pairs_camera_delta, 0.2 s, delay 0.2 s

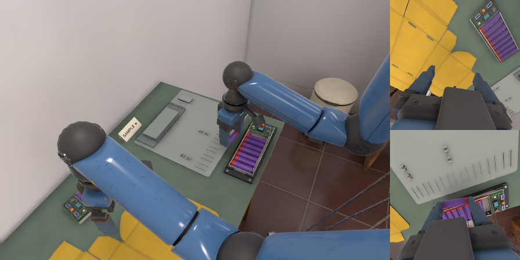R 112 16 857, 2 67 74, 63 -58 51, 63. L -178 174 619, 3 68 74, 2 -74 68, 94. Camera 717, -3 -67 -74

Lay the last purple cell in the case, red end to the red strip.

R: position x=+43 y=-15 z=+11 rotation rx=-1.3 ry=-30.1 rz=-33.4 grip=-6 | L: position x=+0 y=+0 z=+0
